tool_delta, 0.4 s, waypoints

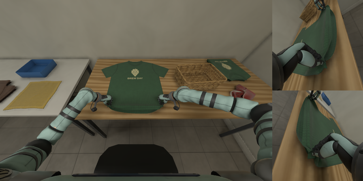R 185 591 356, 0 100 0, -82 0 57, 0, tips 12 29 105, 18 41 105, 4 42 105. L -195 590 349, 0 100 1, -80 0 -60, 0, tips 12 -31 105, 18 -42 105, 5 -41 105. Base. Head 0 48. Camera 649, 0 78 63, 100 0 0

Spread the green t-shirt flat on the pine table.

R492506455500500499500t506538478i497476486m500488492 L496497455500501501500t506464479i497524486m500511493 B500500500
